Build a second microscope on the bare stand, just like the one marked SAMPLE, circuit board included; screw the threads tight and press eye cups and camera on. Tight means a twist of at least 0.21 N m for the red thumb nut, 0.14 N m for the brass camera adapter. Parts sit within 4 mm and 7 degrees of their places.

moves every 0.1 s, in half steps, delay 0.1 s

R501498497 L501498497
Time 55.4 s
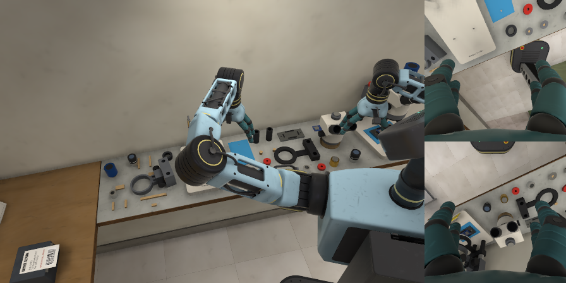C547 R611692433500600500403500523112t519434631i519566631m481566631r481434631e676658398 L502688432500600500597500477112t519566631i519434631m481434631r481566631e483633358

R501494497 L501492497
R501480497e498482501 L501478497e501482502
R503460497e498464501 L501460497e501464502
R503444497e498448501 L503444497e501450502
R503438497e498442501 L502438495e501446502
R501442497e498444501 L502440495e499446503
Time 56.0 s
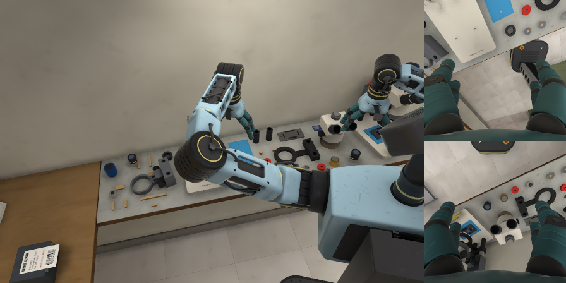C547 R611687433500600500403500523112t519434631i519566631m481566631r481434631e676654398 L502683432500600500597500477112t519566631i519434631m481434631r481566631e483628358

R501454497e501450502 L501454497e497446503
hold
hold
hold
hold
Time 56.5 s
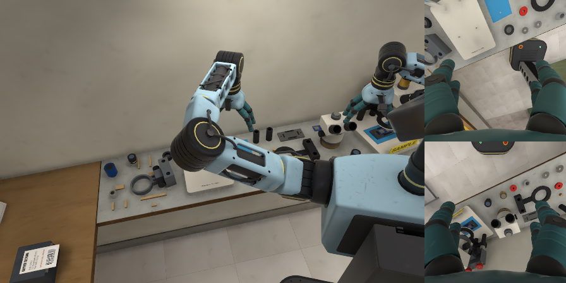C547 R611679433500600500403500523112t519434631i519566631m481566631r481434631e676645398 L502675432500600500597500477112t519566631i519434631m481434631r481566631e483619358

hold
R498498494499496503500
R492500490497490510500e504498499
R481502484495478517500e508500497
R472502476493468526500e518494491
R460498468490456538500e522494490
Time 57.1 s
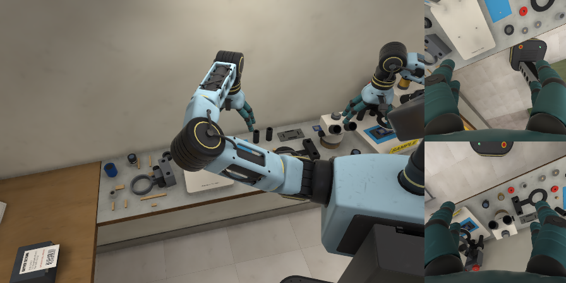C547 R610679432496600498402497519112t519434631i519566631m481566631r481434631e677645398 L502675432500600500597500477112t519566631i519434631m481434631r481566631e483619358

R449492461491446550500e527494488
R438482455491440563500e534494483
R431470451496436576500e538496482
R424452451503438588500e543496478
R425432458511442600500e548498474
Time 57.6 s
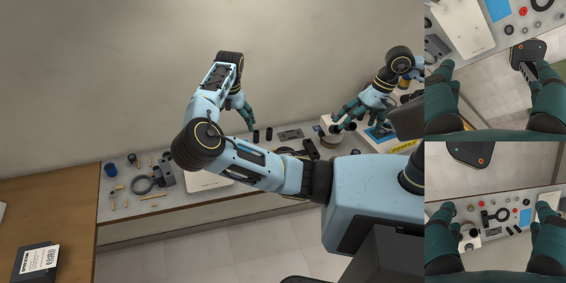C547 R598677424466593486408464484112t519434631i519566631m481566631r481434631e682644396 L502675432500600500597500477112t519566631i519434631m481434631r481566631e483619358

R429410469521454609500e552494468
R439388491532470616500e558496461
R456372519544494618500e558498460
R482366554554518612500e560498454
R511370588561544601500e560500450
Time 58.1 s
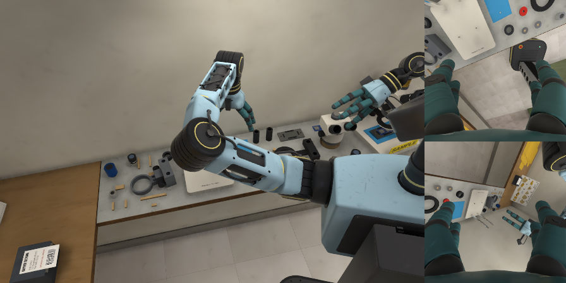C547 R583658419416551479463421452112t519434631i519566631m481566631r481434631e692642389 L502675432500600500597500477112t519566631i519434631m481434631r481566631e483619358

R546386619564568581500e556500449
R577412640564588557500e553502448
R605446647557602528500e546500451
R629484642546610498500e541496451
R651522625531610467500e537492450
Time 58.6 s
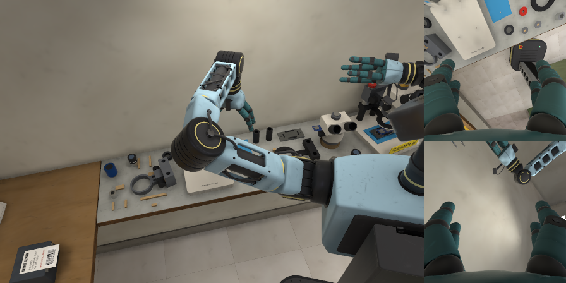C547 R590635443405499531478434428112t519434631i519566631m481566631r481434631e703641379 L502675432500600500597500477112t519566631i519434631m481434631r481566631e483619358

R675556604510608441500e533492451
R697590572482600423500e532488448
R718616530454590415500e530486444
R730630483428578420500e530486438
R729630434411566433500e529488434
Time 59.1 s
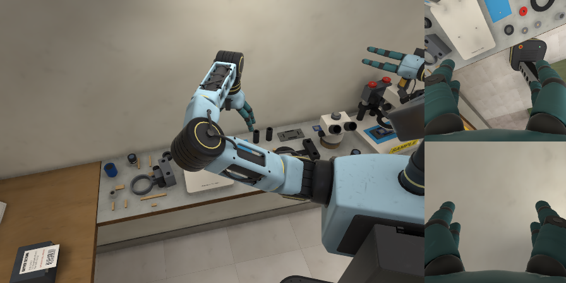C547 R621644465446517583421457457112t519434631i519566631m481566631r481434631e710639369 L502675432500600500597500477112t519566631i519434631m481434631r481566631e483619358

R714622393400554449500e526490433
R687604360398544465500e523496436
R654584341398536478500e521500441
R622564333403526487500e517504447
R591544336411516495500e513506455
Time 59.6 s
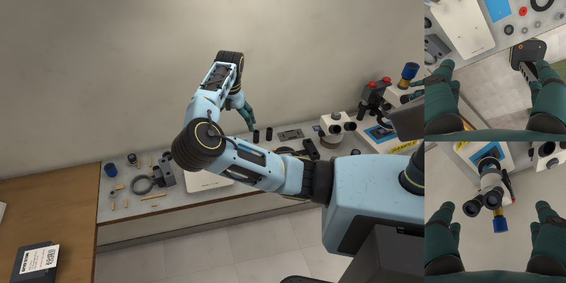C547 R666670449497576565402486512112t519434631i519566631m481566631r481434631e717639354 L502674432500600500597500477112t519566631i519434631m481434631r481566631e483620358

R566528350421508499500e511510462
R545514368433502503500e508506469
R533504392444498506500
R521500418457496505500
R513498444472496504500
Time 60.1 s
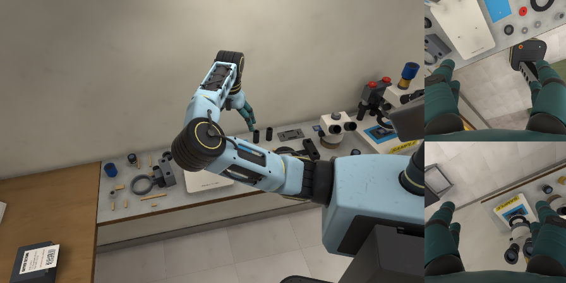C547 R683678416502599513403499524112t519434631i519566631m481566631r481434631e720641345 L502674432500600500597500477112t519566631i519434631m481434631r481566631e483619358

R505498468484498502500
hold
hold
hold
hold
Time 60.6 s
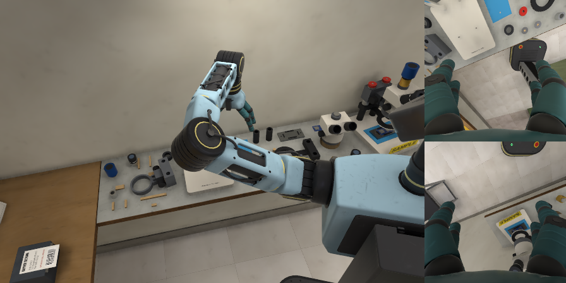C547 R684678409500600500403500523112t519434631i519566631m481566631r481434631e720642344 L502675432500600500597500477112t519566631i519434631m481434631r481566631e483619358

hold
hold
R500498496
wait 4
L499500496500502500500
L499502496500508496500
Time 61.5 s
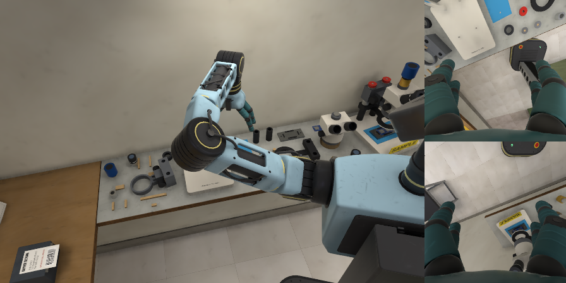C547 R684678408500600500403500523112t519434631i519566631m481566631r481434631e720642343 L502674432500600500597500477112t519566631i519434631m481434631r481566631e483619358

L497508492501518491500
L497516492503530484500e476542492
L499526492505546479500e466560494
L506534493507562474500e459580498
L518542496510578471500e458592507
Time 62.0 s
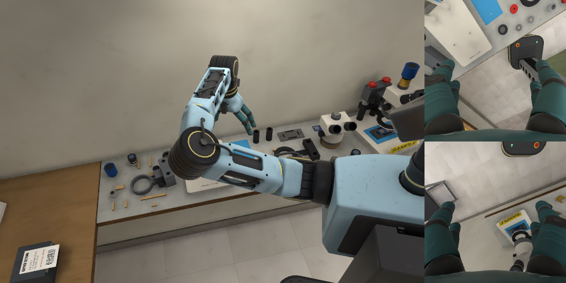C547 R684678408500600500403500523112t519434631i519566631m481566631r481434631e720642343 L502677431509600501591492459112t519566631i519434631m481434631r481566631e479625357

L535546502514594469500e460602519
R501500497 L555546510520610467500e464608537
L575542517525624469500e472608557
L591532522533636473500e483600575
L603522524539646479500e495580591
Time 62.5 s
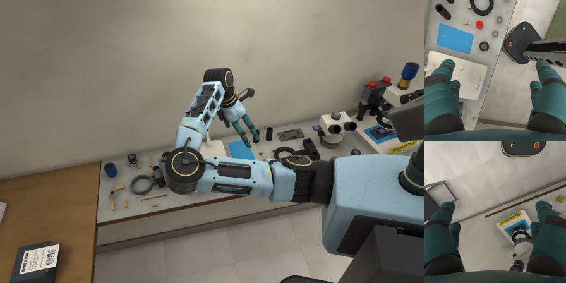C547 R684678408500600500403500523112t519434631i519566631m481566631r481434631e720642343 L511686433531595498539485409112t519566631i519434631m481434631r481566631e472645361

L609508524543654484500e506558602
L609496524546656492500e517534609
L601484520545654500500e528514609
Re498498501 L592476517545648507500e534490603
Re500498500 L577470512542640514500e538470591
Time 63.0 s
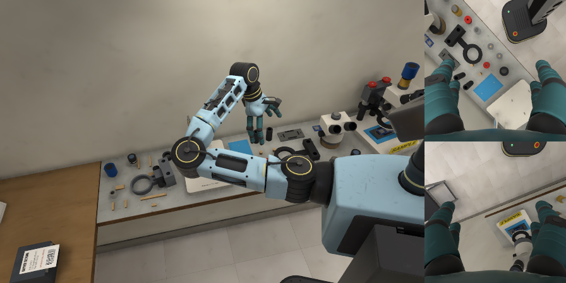C547 R684678408500600500403500523112t519434631i519566631m481566631r481434631e720642343 L532687438531594490437513423112t519566631i519434631m481434631r481566631e473657381

L559466510537628520500e539452575
L541464508532614524500e537442559
L528464507527596526500e533440543
L517468506522578524500e528446530
L508474505517558522500e523458521
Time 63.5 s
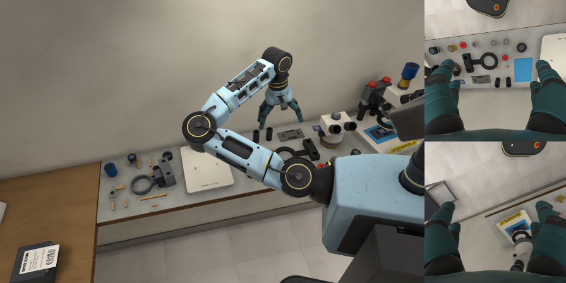C547 R685678408500600500403500523112t519434631i519566631m481566631r481434631e720642343 L543681441510599495400510499112t519566631i519434631m481434631r481566631e480648396

L503480503510540515500e515468512
L501488502505522509500
L500494500
hold
hold
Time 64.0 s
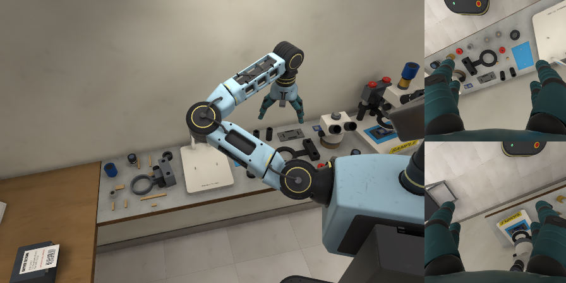C547 R684678408500600500403500523112t519434631i519566631m481566631r481434631e720642343 L543678442500600500403500523112t519566631i519434631m481434631r481566631e483642398

hold
hold
L500498496
hold
hold
L499498496
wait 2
B501503502
B503510508
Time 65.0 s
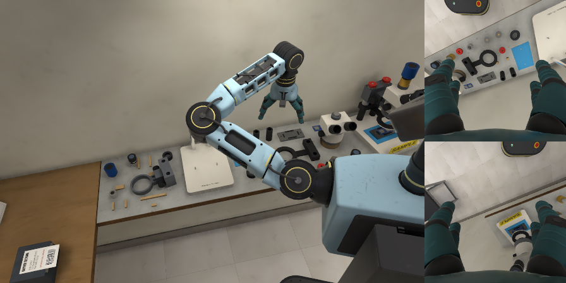C547 R684678408500600500403500523112t519434631i519566631m481566631r481434631e720642343 L543678442500600500403500523112t519566631i519434631m481434631r481566631e483642398

B506521517
L492502501500500500500 B510532527
L486504503 B513543535
B515552542
B516559548
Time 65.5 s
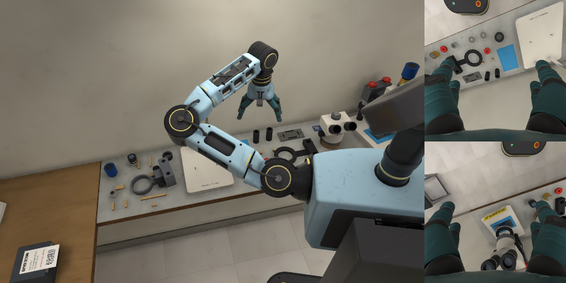C547 R665678423500600500401500514112t519434631i519566631m481566631r481434631e708642359 L521678445500600500401500514112t519566631i519434631m481434631r481566631e467642397

B517564552
B517566554
B517566554
B517564552
B516560548
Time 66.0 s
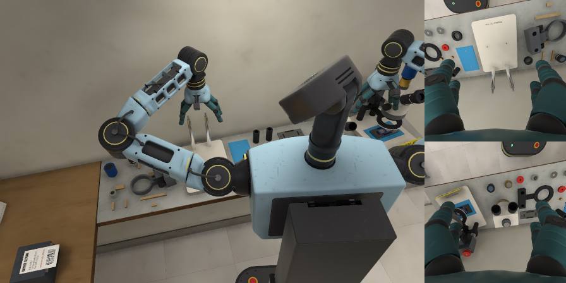C547 R620678448500600500400500498112t519434631i519566631m481566631r481434631e671642393 L475678444500600500400500498112t519566631i519434631m481434631r481566631e428642387

B515554544
B513546537
B511536529
B507525520
B504513511
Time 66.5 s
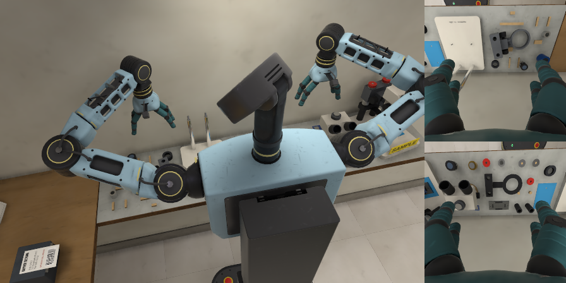C547 R576678463501600500402501482112t519434631i519566631m481566631r481434631e637642416 L433678438501600500402501482112t519566631i519434631m481434631r481566631e397642375

hold
hold
hold
hold
hold
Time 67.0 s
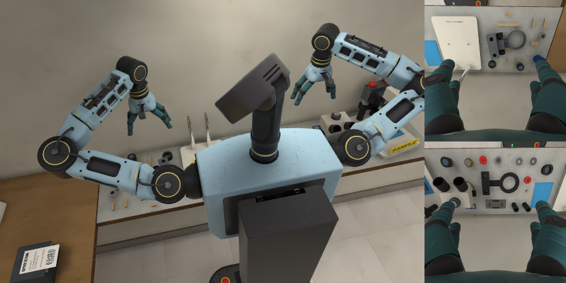C547 R575678464500600500402500481112t519434631i519566631m481566631r481434631e633642419 L432677437500600500402500481112t519566631i519434631m481434631r481566631e394642373

hold
hold
hold
hold
R496506501
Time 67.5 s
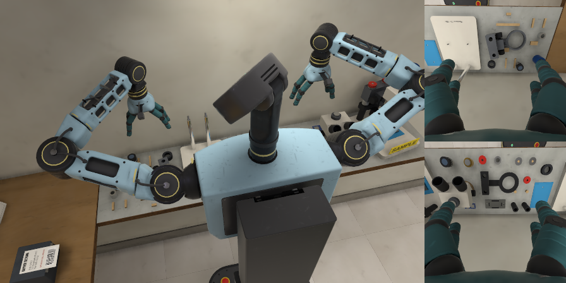C547 R574678464500600500402500481112t519434631i519566631m481566631r481434631e633642419 L431678437500600500402500481112t519566631i519434631m481434631r481566631e394642373

R488512507502498499500
R475526513504498500500
R465538521507496502500t500506500i500494500m500494500r500506500
R454558530510492503500t500512500i500488500m500488500r500512500
R444572538515490505500t500512500i500488500m500488500r500512500
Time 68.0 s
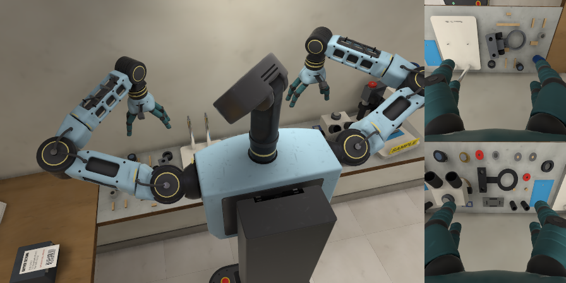C547 R571681466500600502402500480112t519436631i519565631m481565631r481435631e631642421 L431678437500600500402500481112t519566631i519434631m481434631r481566631e394642373

R435586543519486506500t500511500i500489500m500489500r500511500
R432592547524484508500t500511500i500489500m500489500r500511500
R433598544527482509500t500511500i500489500m500489500r500511500e475512535
R438602540527482509500t500511500i500489500m500489500r500511500
R443608536528480511500t500511500i500489500m500489500r500511500
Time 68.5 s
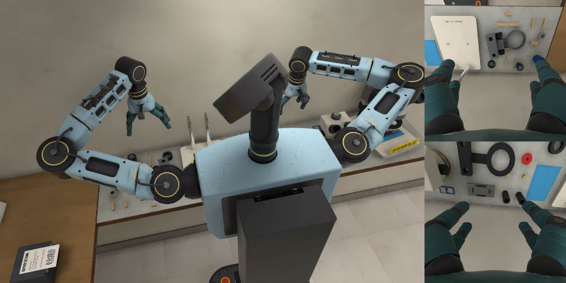C547 R557700476496599515405500470072t519457631i519545631m481545631r481455632e626643428 L431678437500600500402500481112t519566631i519434631m481434631r481566631e394642373

R450612531528482511500t500511500i500489500m500489500r500511500
R458616526526482512500t500505500i500489500m500489500r500511500
R466614519521484511500t500505500i500495500m500495500r500505500e481540524
R478604510516488509500t500501499i500499499m500499499r500501499e487534517
R487588505513492506500t500509498i500489498m500489498r500511498
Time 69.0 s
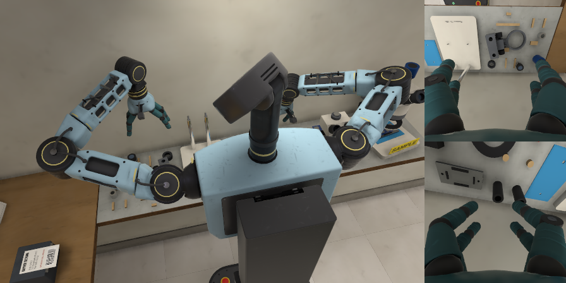C547 R547723483487595529409500459047t519469631i519532632m481532632r481468632e621649435 L431678437500600500402500481112t519566631i519434631m481434631r481566631e394642373

R494564500510494505500t500501500i500498500m500498500r500502500
R497544499t500507499i500489498m500489498r500511498
Rt500497501i500503501m500503501r500497501
R501510497
Ri500505501m500505501r500495501
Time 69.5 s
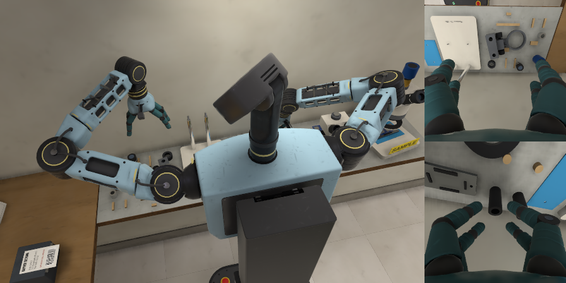C547 R546734484484593534410500456037t519473631i519526631m481526631r481474631e620654437 L431678437500600500402500481112t519566631i519434631m481434631r481566631e394642373

hold
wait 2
R500504500
R501512502
R501526502
R501538502
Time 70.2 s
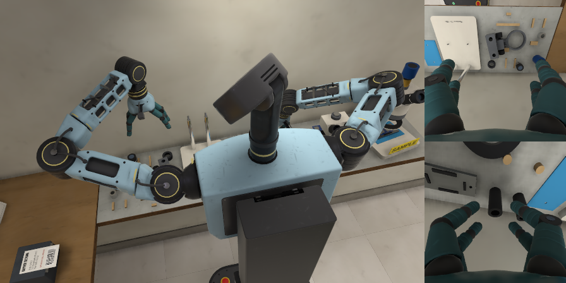C547 R546735484483593534410500456043t519470631i519530631m481530631r481470631e620655437 L431678437500600500402500481112t519566631i519434631m481434631r481566631e394642373

R500546500
R499548498
R501540497
R501528497
R501514497
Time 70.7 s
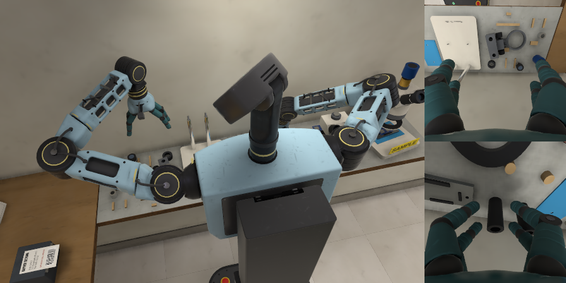C547 R546745484484593534410500456043t519470631i519530631m481530631r481470631e617658439 L431678437500600500402500481112t519566631i519434631m481434631r481566631e394642373

R501506497
hold
Rt500506500i500494500m500494500r500506500
Rt500512500i500488500m500488500r500512500
Rt500512500i500487500m500487500r500513500
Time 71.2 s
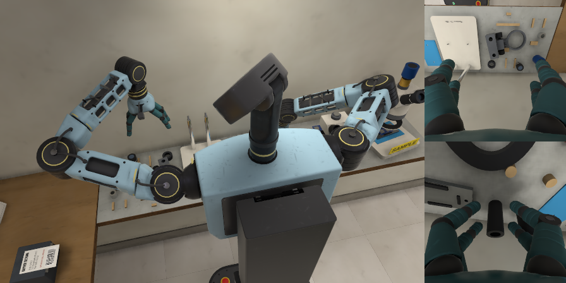C547 R546746484484593534410500456037t519473631i519527631m481527631r481473631e617659439 L431678437500600500402500481112t519566631i519434631m481434631r481566631e394642373

Rt500509497i500486496m500486496r500514496
Rt500504500i500496500m500499500r500501500
Rt500510496i500486494m500483493r500517493
Rt500518492i500474486m500468484r500532484
Rt500521488i500468479m500461477r500539477
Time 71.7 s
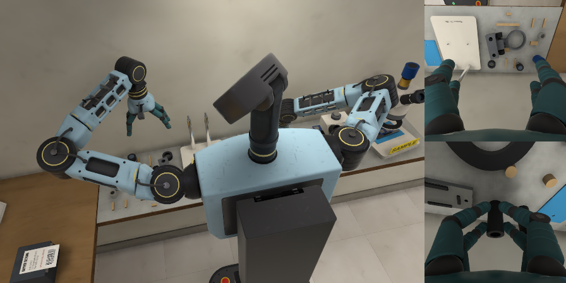C547 R546746484484593534410500456003t519489629i519509628m481519631r481482631e617659439 L431678437500600500402500481112t519566631i519434631m481434631r481566631e394642373

Rt500491504i500511505m500498500r500502500
Rm500498501
Rt500492504m500497500r500503500
Rm500495500
Ri500503501m500494499r500505500
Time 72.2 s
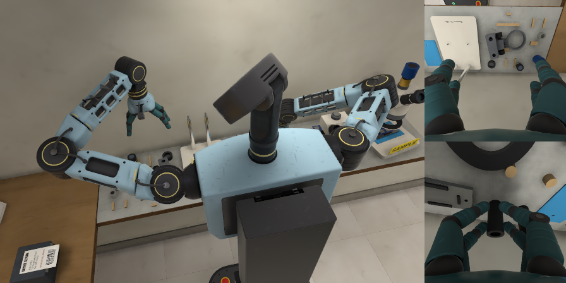C547 R546746484484593534410500456012t519485631i519513630m481520632r481481632e617659439 L431678437500600500402500481112t519566631i519434631m481434631r481566631e394642373

Rr500506499
Rm500493498r500507499
R502496499r500507498
R502486499m500492497r500508498
R502474499
R499462498m500491497r500509497
R497446497m500491497r500510497e508476493
R492428496m500490497e506466493
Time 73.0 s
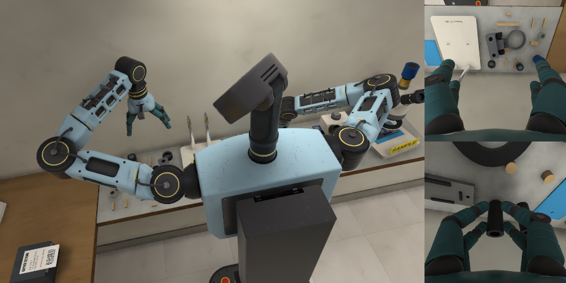C547 R546743484484593534410500456015t519484631i519516631m481519632r481481632e618658438 L431678437500600500402500481112t519566631i519434631m481434631r481566631e394642373

R483410495r500511496e502460495
R467394493m500489496e494454500
R452388490r500512496
R434386488m500488496r500512496
R420390485r500512495
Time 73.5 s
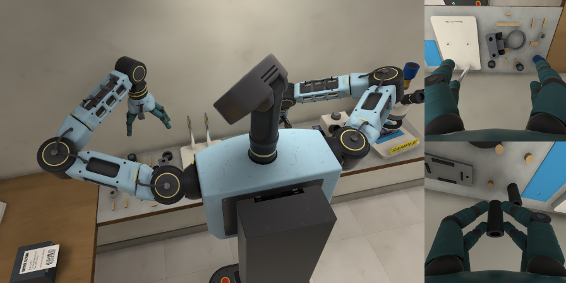C547 R541725484483592534410500456015t519484631i519516631m481519632r481481632e618650437 L431678437500600500402500481112t519566631i519434631m481434631r481566631e394643373

R408398483m500487495r500513495
R399406482
R394414479r500513495e414454534
R391420481m500486495r500514495e407454530
R388424480e400454524
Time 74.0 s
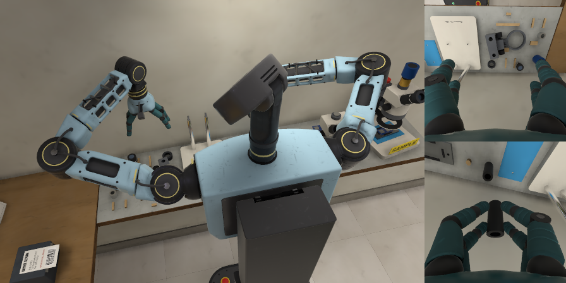C547 R525706481484593534410500456015t519484631i519516631m481519632r481482632e605641443 L431678437500600500402500481112t519566631i519434631m481434631r481566631e394642373

R384430479m500485494r500515494e394462520
R381436478e390470515
R378444477m500484494e386474508
R378450477r500516494e384480503
R387464478m500483494e392488497
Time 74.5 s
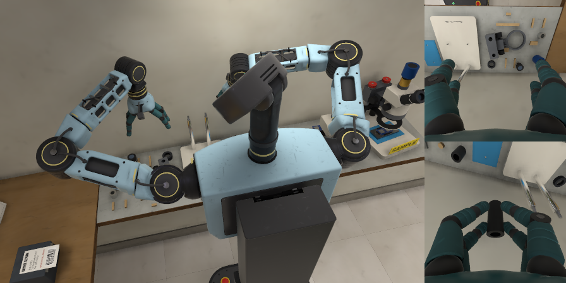C547 R499691477484593533410500456015t519484631i519516631m481519631r481482631e583633447 L431678437500600500402500481112t519566631i519434631m481434631r481566631e394642373

R403480480r500517494e404496495
R428498484e428504495
R455510489m500482493e454508498
R479514495r500518493e477510500
Rm500481493e490508502
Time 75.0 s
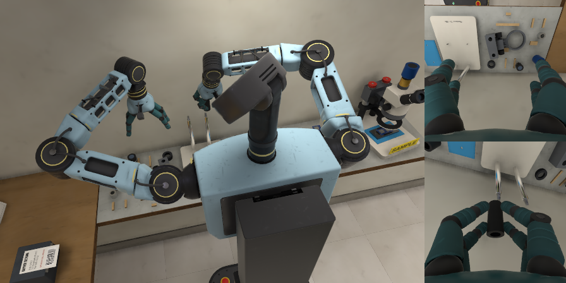C547 R480687474484593533410500456015t519484631i519516631m481518631r481482631e565632447 L431678437500600500402500481112t519566631i519434631m481434631r481566631e394642373

Rr500519493
Rm500480493
R503500497
Rm500480492r500520493
Rm500479492
R503502497r500521492
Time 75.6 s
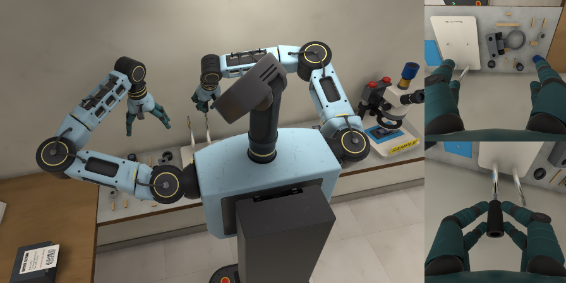C547 R479689473484593534410500456015t519484631i519516631m481518632r481482632e564633447 L431678437500600500402500481112t519566631i519434631m481434631r481566631e394642373

R503506497501500502500
R502508495m500479491
R502510495501500504500m500478491r500522491
R503512497
R503514497r500523491
